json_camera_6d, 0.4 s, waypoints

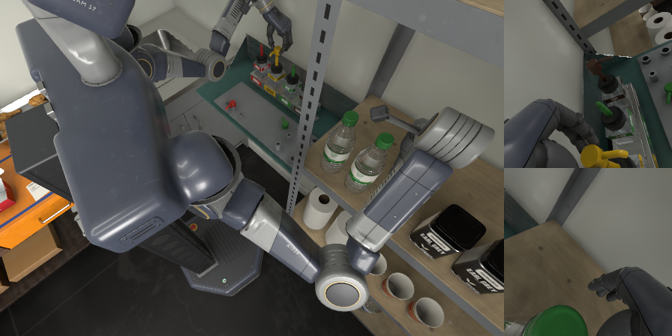R 348 -32 580, 6 49 87, 58 -73 36, 96, tips 15 -12 123, 21 106 124, 4 106 125, -13 107 122, -28 104 102. L 99 -456 959, 4 50 87, -88 -39 26, 21, tips 15 -28 124, 24 -63 126, 6 -63 125, -10 -43 56, -22 -42 51. Base. Camera 1744, -7 -48 -87
{"right": {"position": [0.348, -0.032, 0.580], "rotation": [-0.811, -0.484, 0.330, 0.582, -0.727, 0.364], "gripper": 0.096, "thumb": [0.015, -0.012, 0.123], "index": [0.021, 0.106, 0.124], "middle": [0.004, 0.106, 0.125], "ring": [-0.013, 0.107, 0.122], "little": [-0.028, 0.104, 0.102]}, "left": {"position": [0.099, -0.456, 0.959], "rotation": [-0.474, 0.773, -0.422, -0.880, -0.395, 0.265], "gripper": 0.021, "thumb": [0.015, -0.028, 0.124], "index": [0.024, -0.063, 0.126], "middle": [0.006, -0.063, 0.125], "ring": [-0.010, -0.043, 0.056], "little": [-0.022, -0.042, 0.051]}, "base": [0.000, 0.000, 0.000]}

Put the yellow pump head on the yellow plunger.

{"right": {"position": [0.348, -0.032, 0.580], "rotation": [-0.810, -0.483, 0.331, 0.582, -0.727, 0.364], "gripper": 0.096, "thumb": [0.015, -0.012, 0.123], "index": [0.021, 0.106, 0.124], "middle": [0.004, 0.106, 0.125], "ring": [-0.013, 0.107, 0.122], "little": [-0.028, 0.104, 0.102]}, "left": {"position": [0.098, -0.452, 0.966], "rotation": [-0.482, 0.759, -0.438, -0.876, -0.410, 0.253], "gripper": 0.005, "thumb": [0.017, -0.043, 0.120], "index": [0.022, -0.053, 0.122], "middle": [0.006, -0.058, 0.123], "ring": [-0.011, -0.043, 0.056], "little": [-0.021, -0.042, 0.051]}, "base": [0.000, 0.000, 0.000]}
